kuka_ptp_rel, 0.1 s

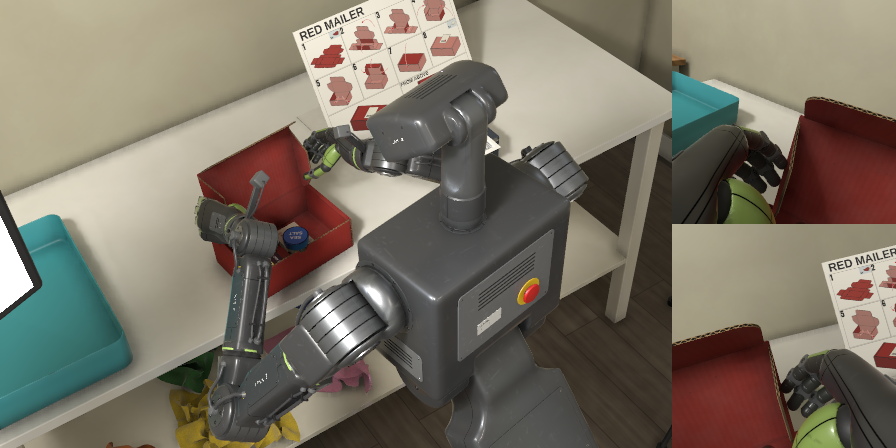R joints 33 30 -41 121 2 -74 103, 546 -94 179, 53 57 -63, 80 -59 14, 47, tips 15 19 124, 20 86 123, 4 75 125, -12 75 122, -27 77 109. L joints 28 25 -33 120 2 -72 94, 551 96 178, 52 -58 -63, -81 -57 -14, 47, tips 15 -18 124, 20 -86 124, 4 -75 125, -12 -75 121, -28 -77 109. Torso joints 415. Base. Camera -654 700 1391, 59 -41 -69, -64 -76 -9

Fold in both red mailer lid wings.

R: PTP_REL {A1 -0.21, A2 1.17, A3 0.41, A4 0.04, A5 2.02, A6 2.03, A7 -0.94}
R: GRIP(44.1)
R: SET_index({index_x -0.2, index_y -1.5, index_z 0.8})
L: PTP_REL {A1 -0.07, A2 0.79, A3 0.14, A4 0.17, A5 1.45, A6 0.92, A7 -0.88}
L: GRIP(44.9)
L: SET_index({index_x -0.5, index_y 1.9, index_z 0.9})
